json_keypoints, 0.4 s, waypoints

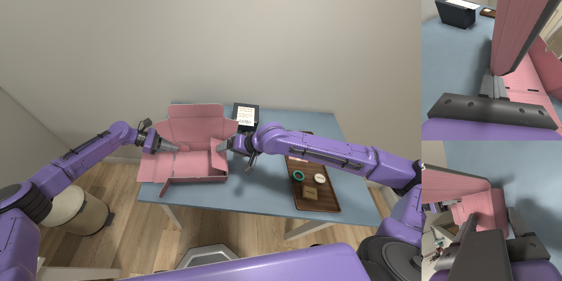R 474 -125 81, 38 49 -79, -7 -83 -55, 73. L 555 79 35, -13 -89 -43, -99 14 0, 5. Base. Head -8 53. Camera 124 -10 634, 60 -8 -80, -14 -99 0
{"right": {"points": [429.1, -183.8, 175.7, 477.6, -86.4, 107.0, 471.0, -163.8, 55.7]}, "left": {"points": [570.9, 186.3, 87.4, 543.2, 81.0, 35.4, 567.7, 77.4, 35.5]}, "base": [0.0, 0.0, 0.000], "head": [-0.139, 0.926]}

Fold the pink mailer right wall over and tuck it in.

{"right": {"points": [415.1, -120.6, 158.8, 481.6, -67.9, 66.7, 475.2, -136.8, 50.2]}, "left": {"points": [570.1, 185.0, 88.0, 545.5, 79.2, 36.1, 565.3, 76.4, 36.2]}, "base": [-0.1, 0.0, 0.000]}
